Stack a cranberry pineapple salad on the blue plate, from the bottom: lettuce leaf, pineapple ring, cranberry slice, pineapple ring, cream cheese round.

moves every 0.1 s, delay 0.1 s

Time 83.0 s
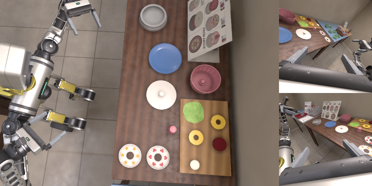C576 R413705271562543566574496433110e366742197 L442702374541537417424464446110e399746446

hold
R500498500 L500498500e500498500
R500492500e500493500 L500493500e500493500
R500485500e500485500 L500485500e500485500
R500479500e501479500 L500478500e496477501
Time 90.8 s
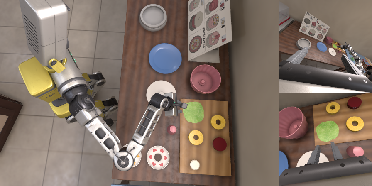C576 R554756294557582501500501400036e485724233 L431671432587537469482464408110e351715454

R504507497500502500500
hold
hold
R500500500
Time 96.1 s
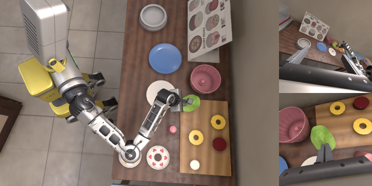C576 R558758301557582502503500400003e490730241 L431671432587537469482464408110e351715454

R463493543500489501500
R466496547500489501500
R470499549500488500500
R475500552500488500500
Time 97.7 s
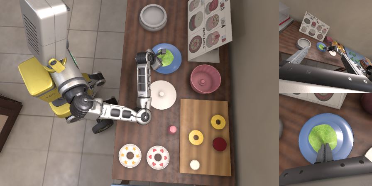C576 R531774369548583530553500415003e502749283 L431671432587537469482464408110e351715454

hold
hold
R500501499499500500535
R500500499
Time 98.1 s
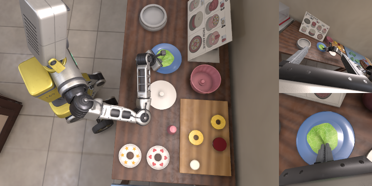C576 R531776368548582531553500415003e502750282 L431671432587537469482464408110e351715454

R500499500500500500500
R500496500
R500490500
R500485500
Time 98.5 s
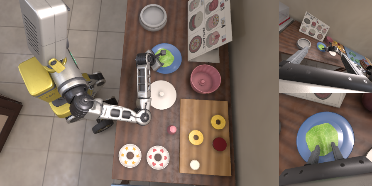C576 R531775368548582530553500415038e502750282 L431671432587537469482464408110e351715454

R500483500
R500484500
R500490500
hold
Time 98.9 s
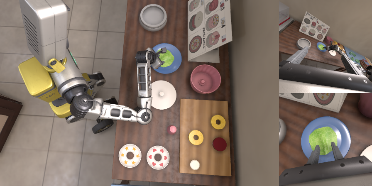C576 R531768368548582530553500415038e503747283 L431671432587537469482464408110e351715454

R500500500
hold
R500499500500500500540
R501493496500500500540
R503486490500500500540
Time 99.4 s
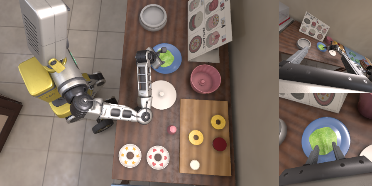C576 R531767368548582530553500415059e504747284 L431671432587537469482464408110e351715454

R508486475500500500522
R513491459500501500500
R517496450500503500500
R520499449500505499500
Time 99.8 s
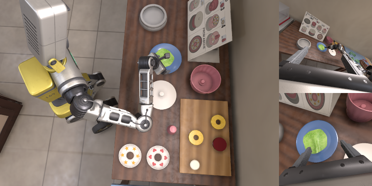C576 R535762355548582530552500415096e503744274 L431671432587537469482464408110e351715454

R523500449500506499500
R525500450500507499500e486484457
R527500451500508498500
R529500452500508498500
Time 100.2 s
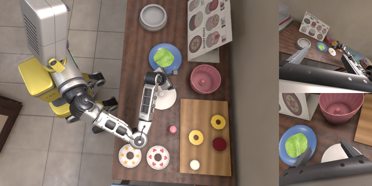C576 R545762334553581526544500410096e498739255 L431671432587537469482464408110e351715454

R532500453501509498500
R534500455501509498500
R536500457500509498500
R538500459500509498500
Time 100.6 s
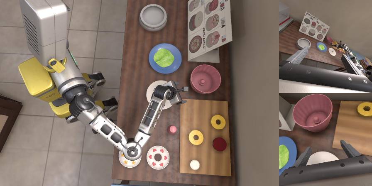C576 R559762314558579519532499405096e492733243 L431671432587537469482464408110e351715454

R541500460500509498500
R542500462501509498500
R543500465501510497500
R545501467500509497500
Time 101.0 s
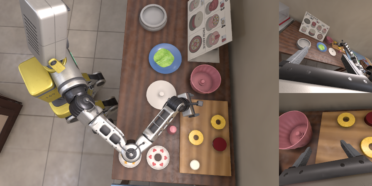C576 R577762297562578512519500402096e491731241 L431671432587537469482464408110e351715454

R547502470500508498500
R547503472500508498500
R545505475500508498500
R543506479500508498500
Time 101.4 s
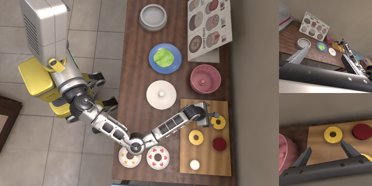C576 R596763284565576504507500400096e496734249 L431671432587537469482464408110e351715454

R536506485500507498500
R526505490500505498500
R514502495500503498500
R505500499
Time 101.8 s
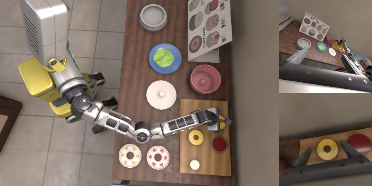C576 R610766277566575499498500400096e503733261 L432671432587537469482464408110e351715454

hold
hold
hold
R500509501
